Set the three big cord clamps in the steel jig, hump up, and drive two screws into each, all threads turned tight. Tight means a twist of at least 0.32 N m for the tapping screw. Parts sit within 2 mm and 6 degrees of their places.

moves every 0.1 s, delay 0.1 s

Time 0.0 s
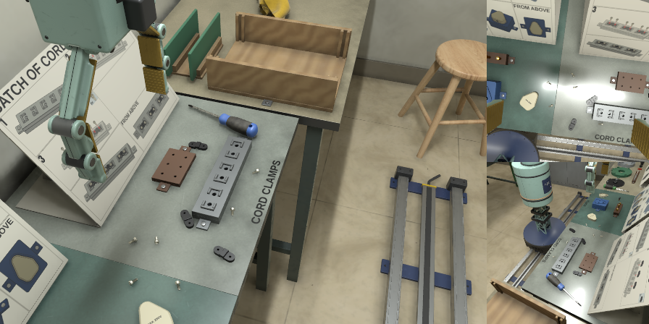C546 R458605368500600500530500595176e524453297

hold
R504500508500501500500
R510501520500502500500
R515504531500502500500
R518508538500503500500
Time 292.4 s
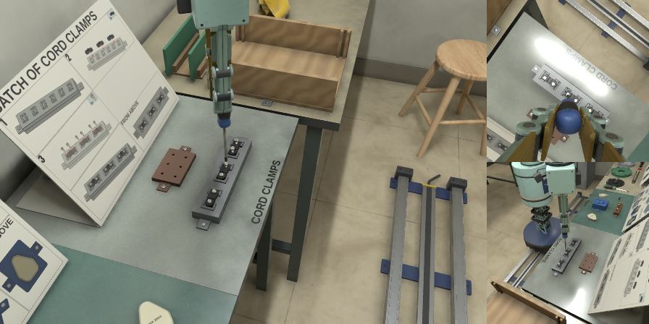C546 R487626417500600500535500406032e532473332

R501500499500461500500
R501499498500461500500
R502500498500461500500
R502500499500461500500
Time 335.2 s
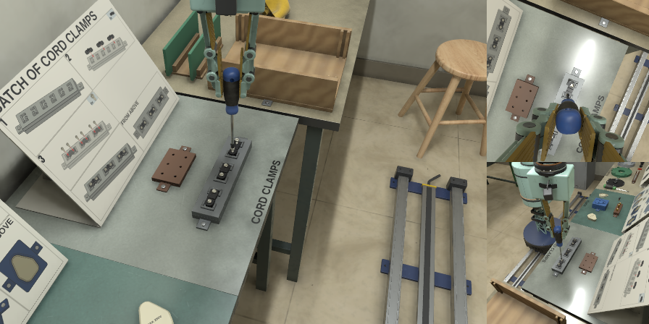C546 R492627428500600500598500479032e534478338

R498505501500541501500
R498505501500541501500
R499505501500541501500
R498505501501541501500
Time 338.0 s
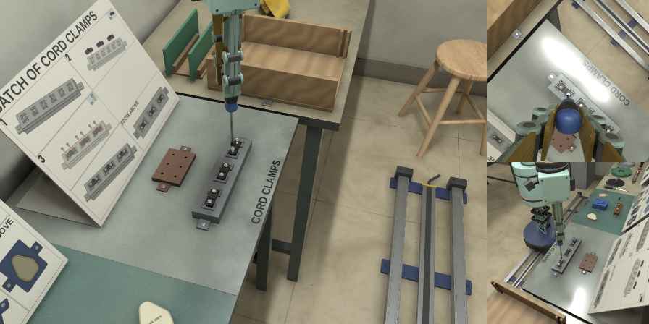C546 R490626429500600501545500411032e534478338

R501499499499461500500
R501500499500461500500
R502500499500461500500
R502500499500461500500
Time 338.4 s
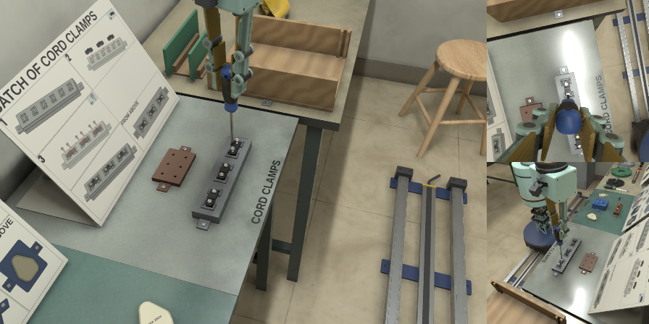C546 R491626428500600500588500452032e534478338

R502500499500461500500
R502499499500461500500
R502499500500461500500
R502500501500461499500
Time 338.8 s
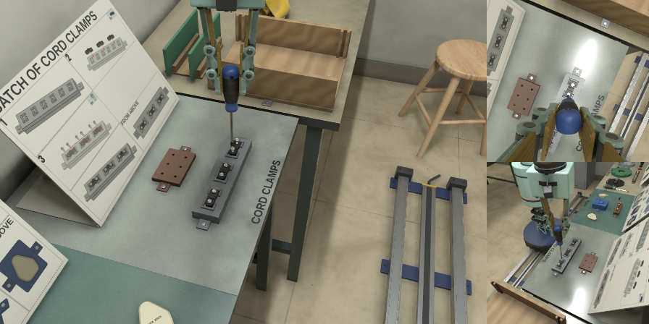C546 R492626428500600500600500503032e535477338

R502500501500461499500
R502500501500461500500
R502500501500461500500
R501500501500461500500
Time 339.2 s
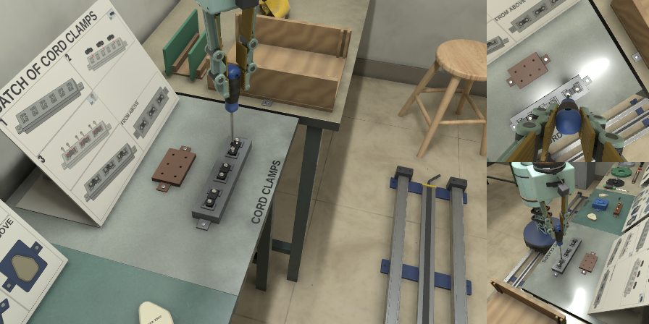C546 R493626428500600500576500565032e535478338

R501499501500461500500
R501499502500461500500
R501500502500461500500
R501501502500462500500
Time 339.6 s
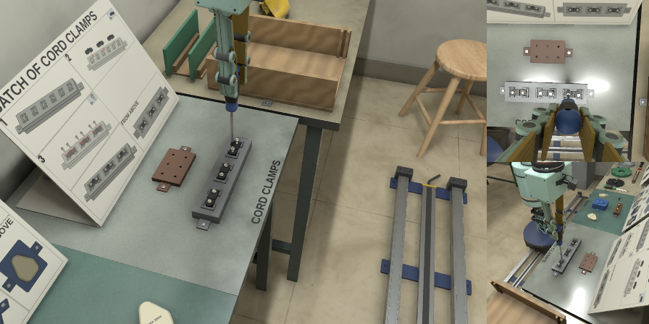C546 R493626429500600500525500597032e535478338

R500500502500461500500
R500500502501461500500
R499501502501461500500
R499501502500461500500
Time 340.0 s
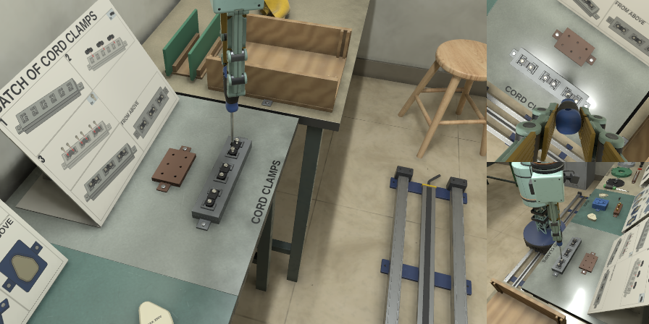C546 R493626430500600501473499596032e535478339

R499502502500461500500
R499502501500460500500
R499503501500468500500
R500506500500488500500
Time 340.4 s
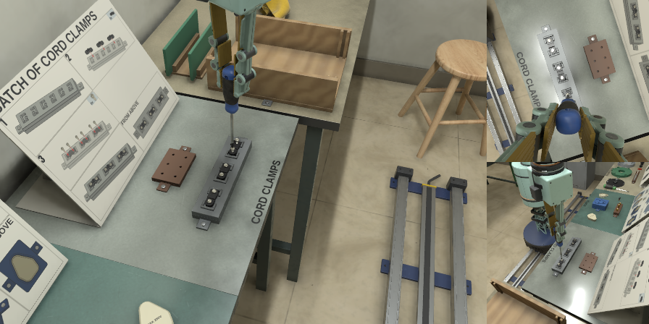C546 R493627430500600500421500561032e535479340

R500507500500509500500
R501505499500526500500
R501505499500537500500
R501505498500540500500
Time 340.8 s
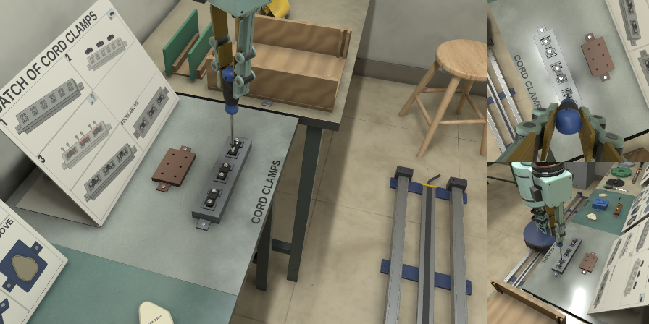C546 R493627430500600500437500578032e535480340

R501505498500541500500
R501505498500542500500
R500505498500542501500
R500505498500541500500
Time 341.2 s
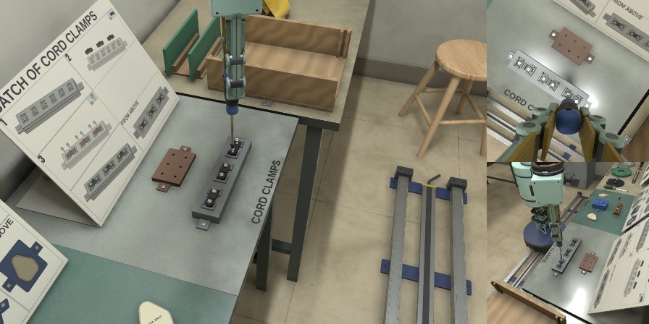C546 R493628429500600501493499600032e535479339

R500505498500541500500
R499505498500542500500
R499505498500542500500
R499505498500541500500
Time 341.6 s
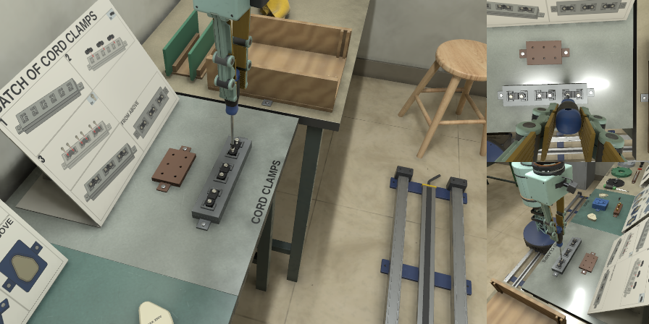C546 R493628429500600501552499585032e535478339

R499505499500541501500
R499505499500541501500
R498505499500542500500
R498505499500542500500
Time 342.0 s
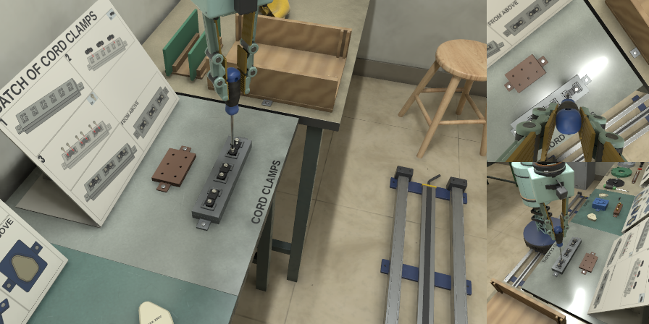C546 R492628428500600501591499541032e535478338

R498505500500541501500
R498505500499541501500
R498505500500541501500
R498505500500541501500
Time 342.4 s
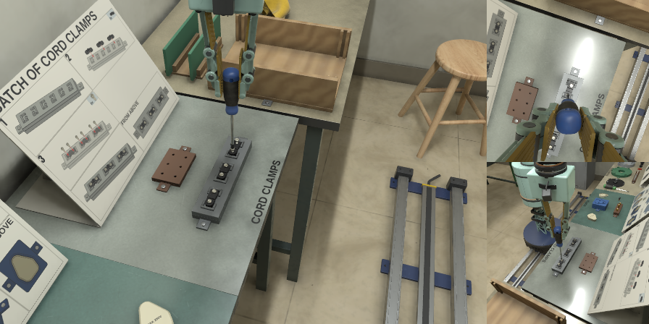C546 R491628428501600500596499474032e534479339

R498505500500542501500
R498505501500542501500
R498505501500541501500
R499505501500541501500
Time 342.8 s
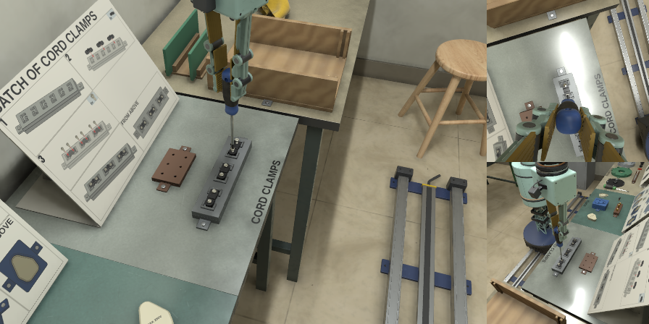C546 R491628428501600500564500423032e533479339

R499505501500541501500
R499505501501542501500
R499505502501542500500
R499505502500541500500
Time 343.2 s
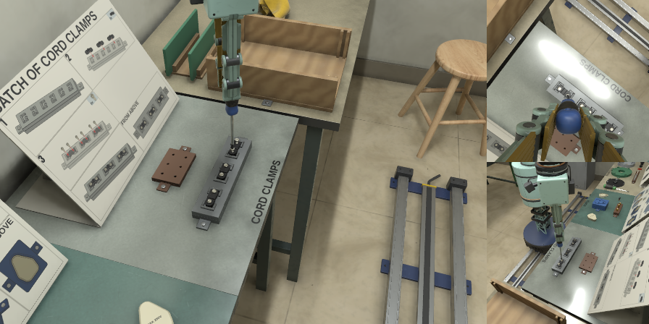C546 R490628429501600500508500400032e533480339

R500505502501541501500
R501505501501541501500
R500505501501542501500
R500505502501542500500
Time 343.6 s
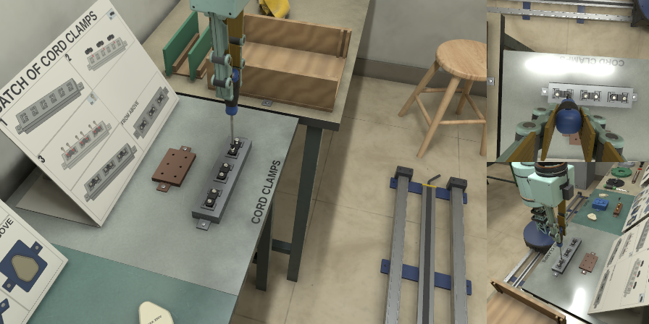C546 R491628430500600500449500414032e534480340

R500505501501532500500
R500505501500516500500
hold
hold
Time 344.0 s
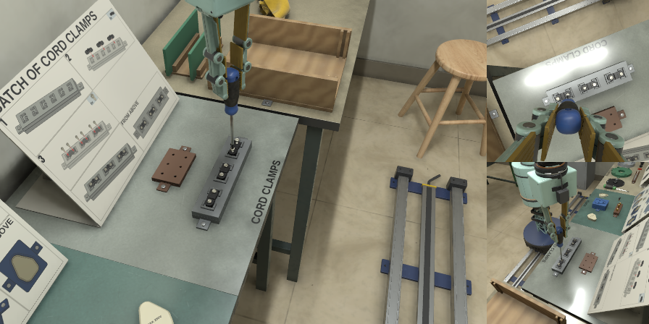C546 R491628430500600499427500431032e533481340

hold
R500499499501495500500
R500494499501488500500
R500493499500476500500
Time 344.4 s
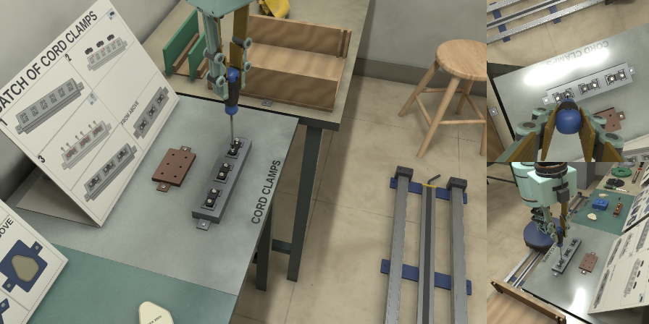C546 R491627430500600501434501425032e534479339

R499496499500465500500
R499500499500460500500
R499500498500460500500
R499500498499460500500
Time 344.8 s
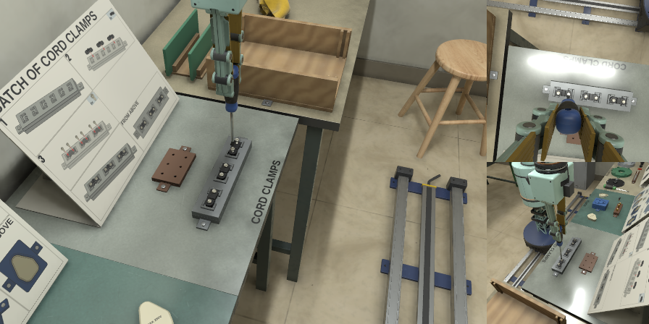C546 R491626430500600501486501401032e534479339

R500500498499460499500
R501500498500460500500
R501500498500461500500
R501499499500461500500
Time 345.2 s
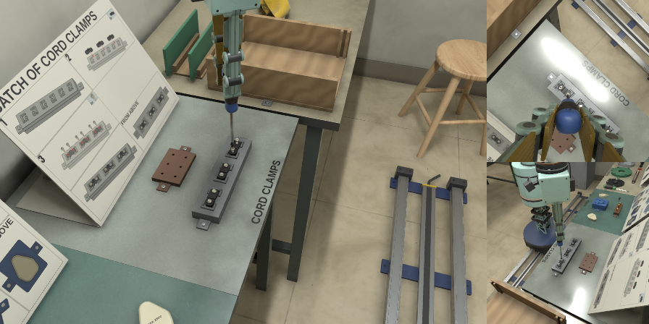C546 R491626429500600500545500411032e534478338

R500499499500461500500
R501500499500461500500
R501500499500461500500
R502500499500461500500
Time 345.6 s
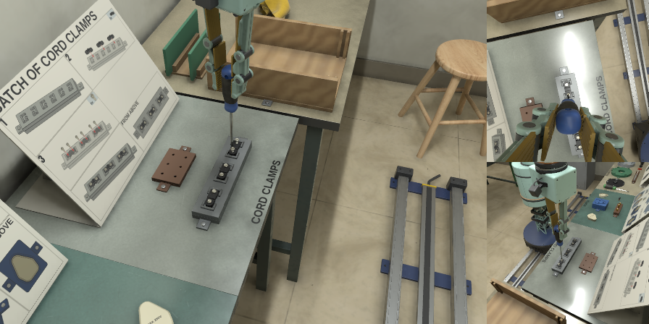C546 R491626428500600500588500452032e534478338

R502499499500461500500
R502499499500461500500
R502500500500461499500
R502500500500461499500
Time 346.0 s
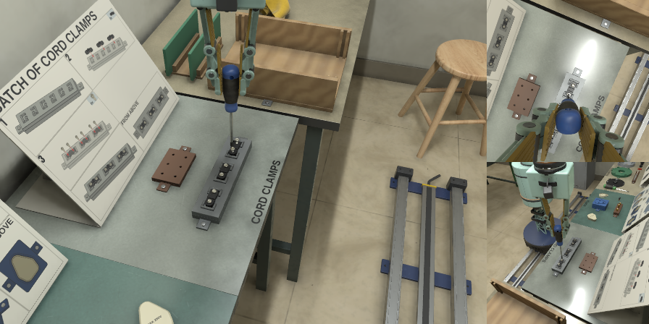C546 R492626428500600500599500511032e535478338

R501500500500461499500
R502500501500461500500
R502500501500461500500
R502500501500462500500
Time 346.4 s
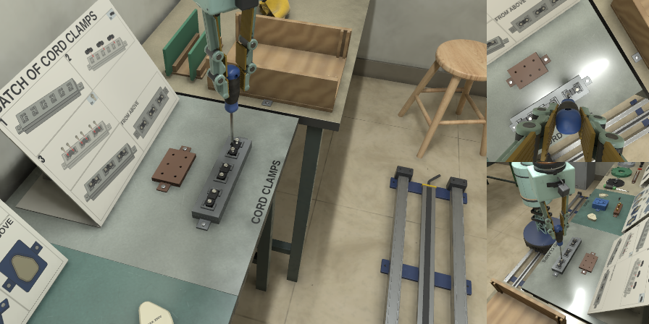C546 R493626428500600500576500566032e535478338

R501499501500462500500
R501499502500461500500
R500500502500461500500
R500500502500461500500
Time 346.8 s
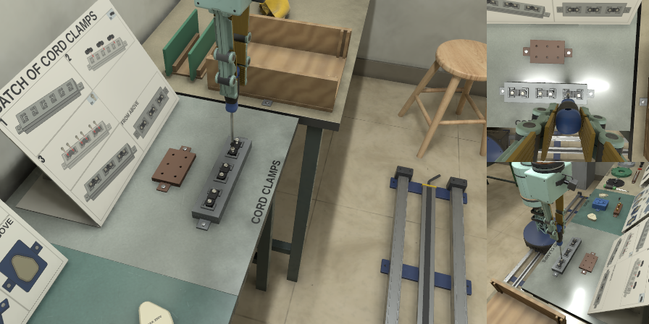C546 R493626429500600500526500597032e535478338

R500500502500461500500
R500500502500461500500
R500502502500461500500
R500502502501461500500
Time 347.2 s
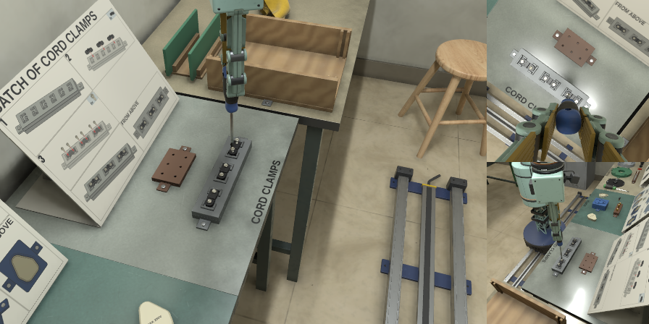C546 R493626430500600500466500594032e535479339

R499502501501460500500
R499501501500460500500
R499503501500469500500
R500506500500488500500
